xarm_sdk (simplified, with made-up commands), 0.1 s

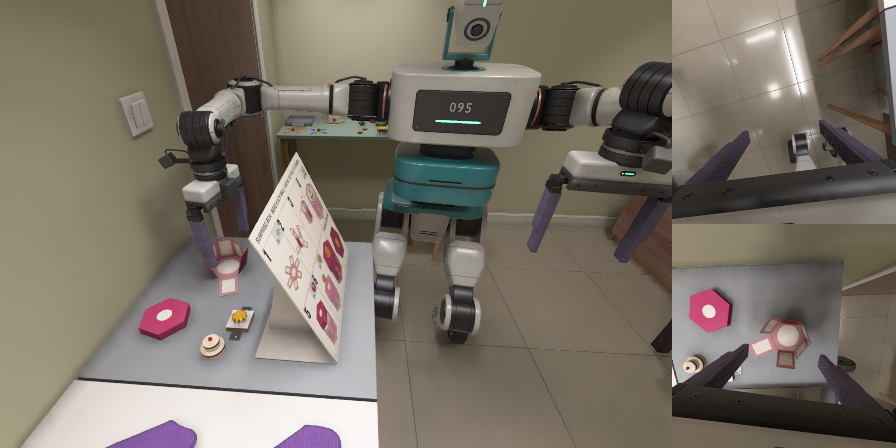R 431 -484 85, 0 0 -100, -100 5 0, 128. L 427 198 171, 0 0 -100, 0 -100 0, 128. Base. Camera 943 -115 512, -82 -19 -55, -22 98 -1
right.set_servo_cartesian([430.6, -484.1, 84.9, 179.9, 0.2, -92.7])
right.set_gripper_position(849)
left.set_servo_cartesian([426.6, 198.3, 171.1, 180.0, 0.0, 0.0])
left.set_gripper_position(850)
base.move(0.0, 0.0, 0.0)

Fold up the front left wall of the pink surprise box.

right.set_servo_cartesian([442.6, -482.0, 85.9, 179.9, 0.2, -83.2])
left.set_servo_cartesian([426.7, 198.3, 171.3, 180.0, 0.0, 0.0])
